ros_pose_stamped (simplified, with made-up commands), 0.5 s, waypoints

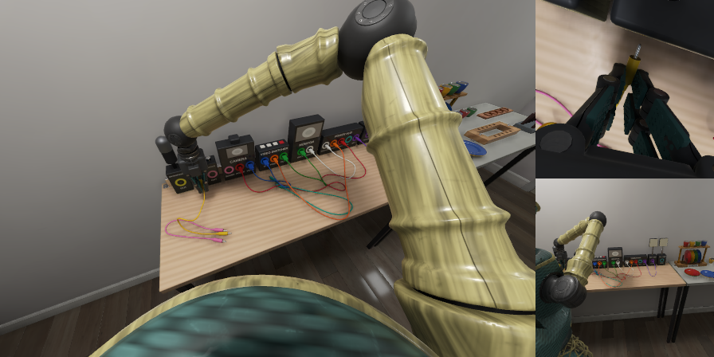R 565 291 913, 2 1 -100, 45 -89 -1, 11. Base. Head 5 46. Camera 131 6 1415, 70 6 -72, 8 -100 0
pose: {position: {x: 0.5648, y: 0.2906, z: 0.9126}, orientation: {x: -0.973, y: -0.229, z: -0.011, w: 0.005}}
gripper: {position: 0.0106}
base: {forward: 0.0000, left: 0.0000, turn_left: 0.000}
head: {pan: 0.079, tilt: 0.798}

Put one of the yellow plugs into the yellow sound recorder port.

pose: {position: {x: 0.5659, y: 0.2916, z: 0.9142}, orientation: {x: -0.973, y: -0.229, z: 0.004, w: -0.002}}
gripper: {position: 0.0000}
